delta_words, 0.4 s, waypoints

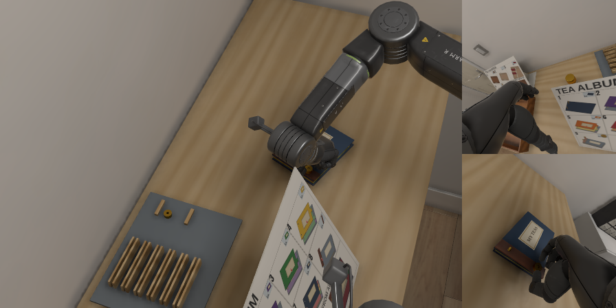R 148 1084 835, -1 100 0, 64 0 77, 10, tips 18 29 106, 17 65 108, 6 43 73, -10 40 66, -21 39 60. L 32 798 240, 0 100 0, 99 0 13, 96, tips 15 12 123, 21 -106 124, 4 -106 125, -13 -107 122, -28 -104 102. Base. Camera 1116, -2 78 63, 100 2 0

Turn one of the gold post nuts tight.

R away 2 ccw 50t500500500i501500500m500500500r500500500l500501499 L right 0 B500500500
